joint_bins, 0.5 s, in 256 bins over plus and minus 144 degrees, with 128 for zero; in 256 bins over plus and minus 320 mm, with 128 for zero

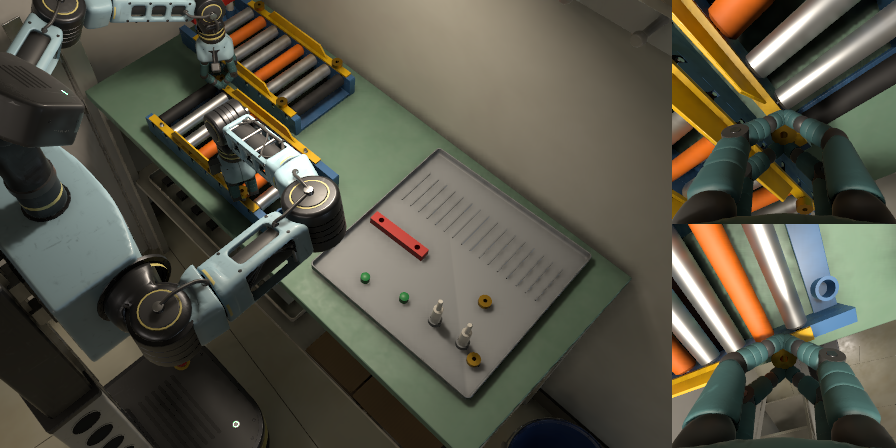R joints 90 6 -104 92 89 -76 -163, 401 53 93, 0 0 -100, -36 -93 0, 0, tips 19 -4 129, 19 2 130, -19 4 130, -19 -2 130. L joints 96 42 -121 63 -73 69 161, 577 345 82, 0 0 -100, -81 58 0, 0, tips 19 4 129, 19 -2 130, -19 -4 130, -19 3 130. Torso joints 726. Base. Camera -17 -666 1264, 37 38 -85, 72 -69 0

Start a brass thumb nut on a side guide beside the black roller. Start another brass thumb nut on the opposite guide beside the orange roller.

127 128 128 127 127 128 128 0 128 128 128 128 128 128 128 128 128 128 128 128 128 128 128 128 128 128 128 1 128 128 128 128 128 128 128 128 128 128 128 128 128 128 128 128
